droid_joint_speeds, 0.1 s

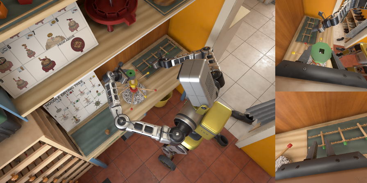R joints 55 54 -77 106 17 -63 -101, 556 -271 129, 75 -14 -64, -18 -98 0, 26. L joints 91 27 -82 65 -47 76 -68, 530 29 333, -16 -75 -64, -98 21 0, 59. Torso joints 489. Base. Camera 41 527 1471, 29 -33 -90, -78 -62 -2

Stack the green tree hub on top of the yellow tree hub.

[0.00, 0.00, 0.00, 0.00, 0.00, 0.00, 0.00, 0.77, 0.00, -0.08, 0.00, -0.02, -0.02, -0.04, 0.04, 0.55, 0.000, 0.000, 0.000, 0.00]
